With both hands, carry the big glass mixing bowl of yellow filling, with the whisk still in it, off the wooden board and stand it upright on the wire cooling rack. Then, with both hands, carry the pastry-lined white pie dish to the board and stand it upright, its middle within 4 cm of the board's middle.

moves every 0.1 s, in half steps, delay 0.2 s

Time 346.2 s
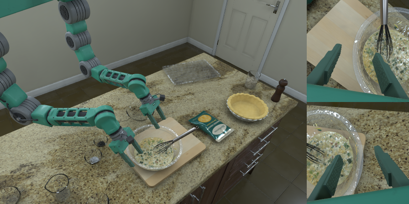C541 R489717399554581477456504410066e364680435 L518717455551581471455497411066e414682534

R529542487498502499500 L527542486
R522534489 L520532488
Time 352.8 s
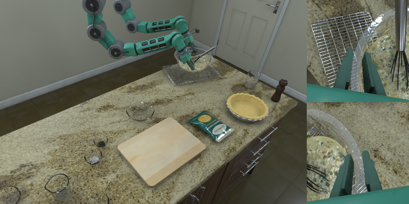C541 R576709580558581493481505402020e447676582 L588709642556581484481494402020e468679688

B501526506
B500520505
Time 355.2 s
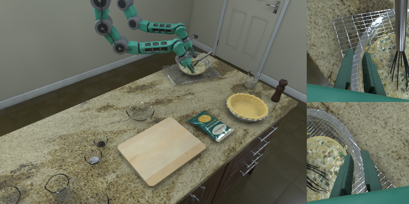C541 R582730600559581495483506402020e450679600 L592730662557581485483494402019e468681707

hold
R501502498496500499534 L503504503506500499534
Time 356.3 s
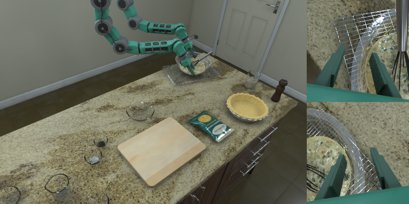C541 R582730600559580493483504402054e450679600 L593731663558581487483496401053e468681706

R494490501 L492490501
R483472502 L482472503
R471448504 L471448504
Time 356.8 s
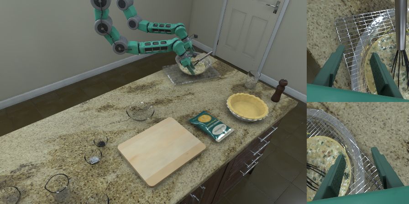C541 R581728600559580493483504402054e449679600 L591728663558581487483496401053e467681707

R471416504 L471416507
R477422502 L476422504502500501500
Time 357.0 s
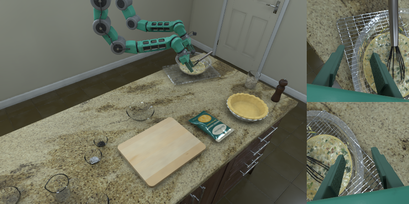C541 R578724601559580493483504402054e446679600 L589724663558580487483496401053e464681708

R483430502 L482430503
R489448501 L489448501
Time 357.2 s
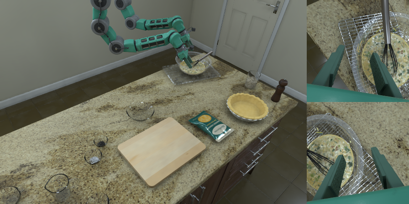C541 R575716601559580493483504402054e444679600 L586716664558580487483496402053e463681709

L494472501
R499492502
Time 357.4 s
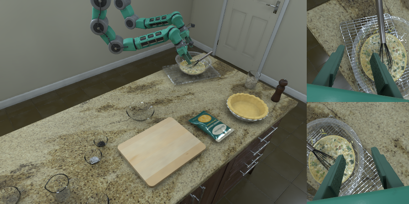C541 R573709601559580493483504402054e443678600 L583709664558581487483496401053e462681709

hold
hold
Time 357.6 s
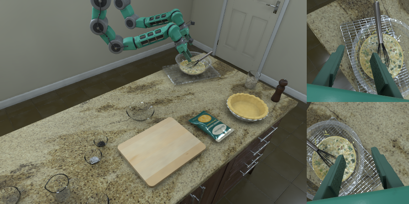C541 R572704602559580493483504402054e443678600 L582704665558581487483496401053e463680708

hold
B505498498
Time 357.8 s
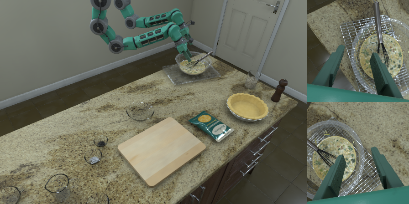C541 R572704602559580493483504402054e444678600 L582704665558581487483496401053e463680708

B513494494
R503498497 B524490488
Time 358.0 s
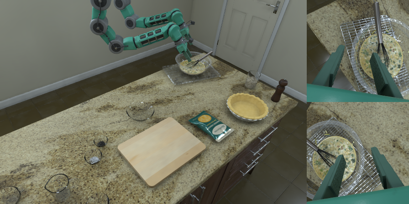C541 R572704602559580493483504402054e444678600 L582704665558581487483496401053e463680708

L505498497 B533486484
B542483480
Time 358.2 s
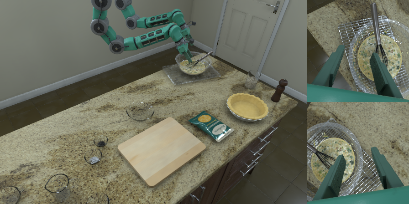C541 R574704599559580492482504402054e445678599 L585704661557581487482497402053e465680707

B549480477
B555477473
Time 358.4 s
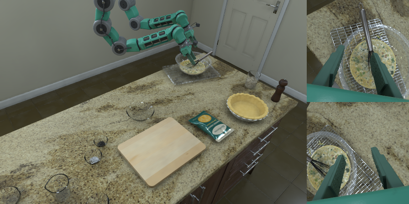C541 R579704591559580491479504402054e450678595 L592704653557581485480496402053e472680703

B559475471
B563474470
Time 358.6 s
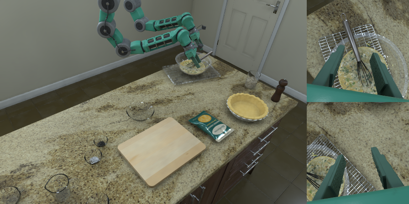C541 R587704579558580489476504403054e457678589 L602704641557581483476497403053e483680696

B565473469
B565473469
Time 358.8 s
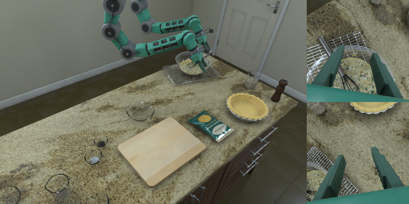C541 R595704566558580486472504404054e465678581 L613704627556581481472497404053e496680687

B564472469
B561474470
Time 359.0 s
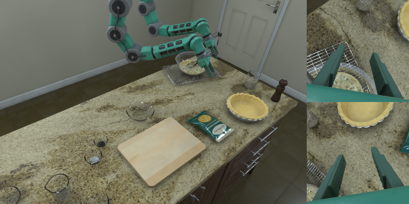C541 R603704551557580484467504406054e474678572 L624704611555581478468497405053e509680676

B557476472
B550479476
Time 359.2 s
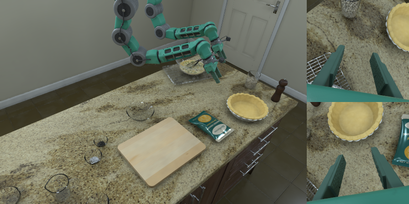C541 R611704536556580481463504407054e483678563 L634704595554581476464497407053e522680665

B543482479
B535486483
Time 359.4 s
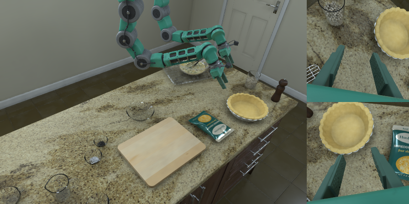C541 R617704522556580479460504409054e490678554 L642704580553581474460497408053e534680654

B526490487
B517493492
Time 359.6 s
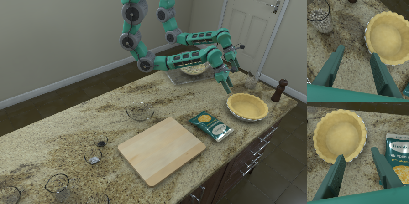C541 R620703512555580477457504410054e495678546 L648704569552581472457496410053e543680646

hold
hold
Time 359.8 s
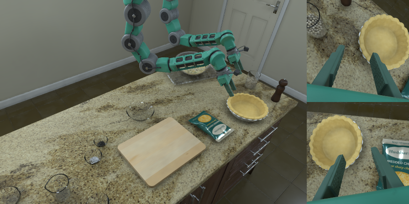C541 R622704507555580476456504410054e498678542 L650704564552581472456497410053e548680640

hold
hold
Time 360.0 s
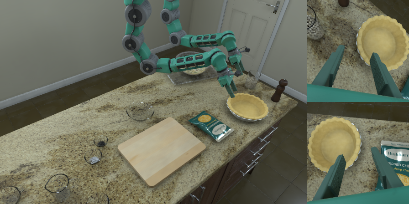C541 R623704504554580476455504411054e500678540 L651704561551581471456496411053e549680638

hold
hold
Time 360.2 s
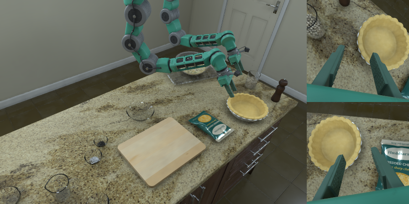C541 R623704505554581476455504411054e499678541 L651704562551581471456497410053e549680639

hold
R513520497500500500521 L507520488501500498520
R525544495497500500500 L516544474
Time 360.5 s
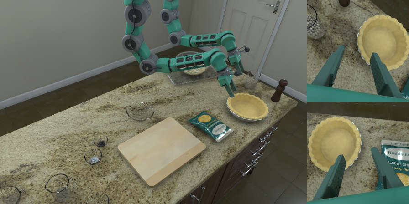C541 R623704505554580476455504411054e499678541 L651704562551581471456496410053e549680639

R538568492 L526568462501502498500
R544576490494502501500 L533576457503502497500
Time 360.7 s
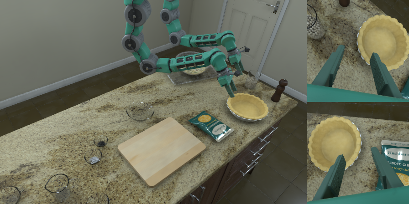C541 R623704505554580476455504411054e500678541 L651705562552581471456497410053e549680638

R546578488 L536576459
R544572487 L535570464501500496500
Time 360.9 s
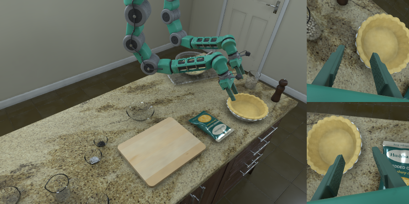C541 R627711504554580475455503411061e502678540 L654711558552581472455497411054e551680637

R537558486498500499500 L531560471
R529546487497500500500 L526548480
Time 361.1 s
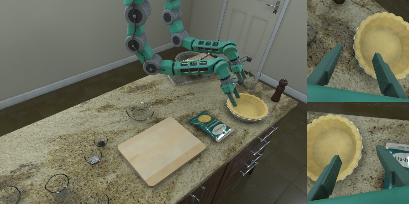C541 R630716503553580474454501411074e505678540 L656716555552581472455499411064e554680634

R518528491 L517530488501502498500
R508512496
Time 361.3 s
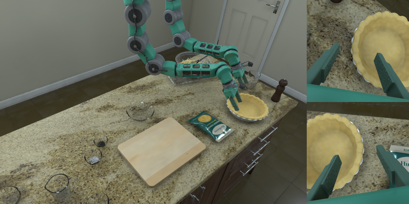C541 R635724502553580473454501411075e509677539 L660724551553580473455500411073e556679632

hold
hold
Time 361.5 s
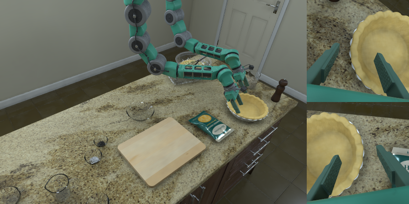C541 R636727501553580473454500411075e511677538 L662727550553580473455500411073e558678630

hold
R514514496 L512514494
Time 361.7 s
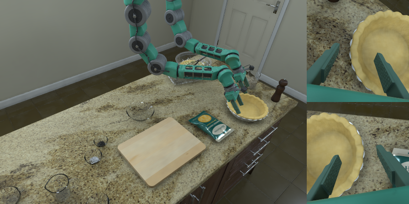C541 R637728501553580472454500411075e511677538 L662728550554580473454500411073e558678630

R526532490 L523532491
R537548483 L535548485
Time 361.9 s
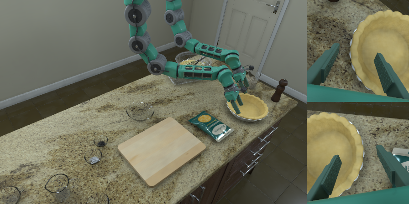C541 R637728501553580472454500411075e511677538 L662728550554580473454500411073e558678630

R539550483 L538550482499498502500
R534552484501500498500 L534552484
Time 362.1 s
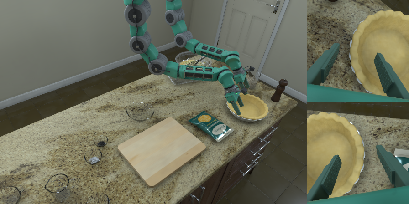C541 R639731500553580473454500411075e513676538 L664731549554580473454500411073e559678629

R530546486 L530546486
R524536486 L523536488
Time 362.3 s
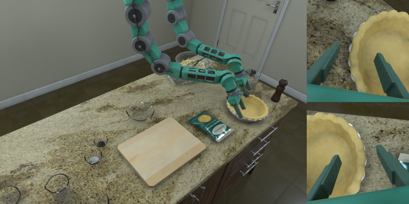C541 R643736498553580472454500411075e517675537 L668736547553580473454500411073e563676626

R518526491 L516526490
R509514495 L509514495
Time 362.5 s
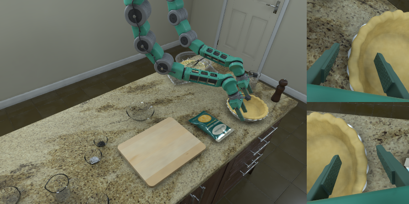C541 R646740497553580473454500411075e521673535 L671740546553580473455500411073e566674624

R504506498
hold
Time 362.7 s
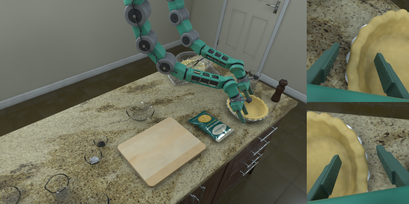C541 R648743496554580473454501411075e524672535 L673743545553580473455500411073e568673622

hold
hold
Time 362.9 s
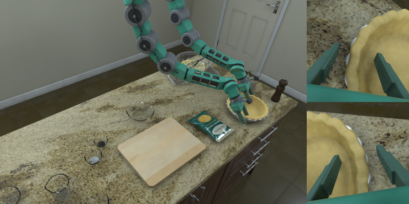C541 R648744496554580473454501411075e525672534 L673744544553580473455500411073e569673622

R500500500498498499460 L500500500498500499460
R500500500500498500460 L500500500498500499460
R499500502500500500460 L500500500500500500460
